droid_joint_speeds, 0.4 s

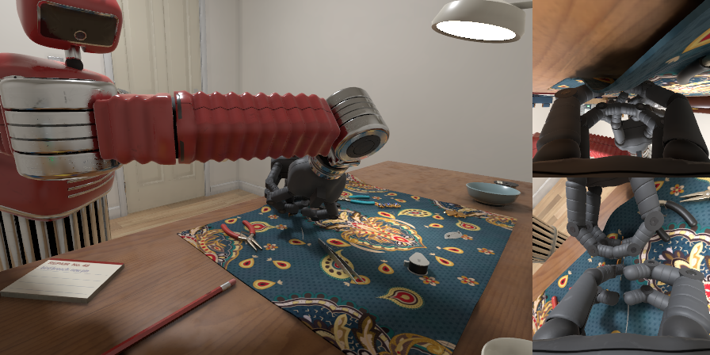R joints 106 40 -88 59 -49 91 -159, 652 -223 21, -22 63 -74, 97 6 -24, 0, tips 1 0 147, 18 11 108, -18 11 108, -18 -11 108. L joints 86 1 -57 63 -90 67 46, 646 -197 18, -3 -80 -60, 100 -4 0, 0, tips 19 8 129, 18 -6 128, -18 -5 131, -18 5 131. Torso joints 185. Camera 594 -757 222, 0 97 -25, 100 1 2

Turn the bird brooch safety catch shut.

[0.00, 0.00, 0.00, 0.00, 0.00, 0.00, 0.00, 1.00, -0.003, 0.002, 0.000, 0.000, 0.000, 0.000, 0.000, 0.000, 0.000, 0.000, 0.000, 0.000, 0.00, 0.00, 0.00, 0.00, 0.00, 0.00, 0.00, 1.00, 0.000, 0.000, 0.000, 0.000, 0.000, 0.000, 0.000, 0.000, 0.000, 0.000, 0.000, 0.000, 0.000]
